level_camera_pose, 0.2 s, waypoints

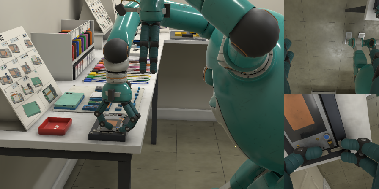R -65 465 1306, 1 100 0, 93 -1 -36, 27, tips 0 -23 130, 12 22 131, -12 21 130. L 24 213 1088, 0 100 0, 9 0 100, 126, tips 0 75 145, 12 -74 147, -12 -74 147. Base. Camera 1251, 1 26 96, 100 -2 0
R484616576501600500593499464027t500500500i500500500m500500500 L506553522500600500509500600126t500500500i500500500m500500500 B500500500

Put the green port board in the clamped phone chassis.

R483614577501600500593499464027t500501500i500499500
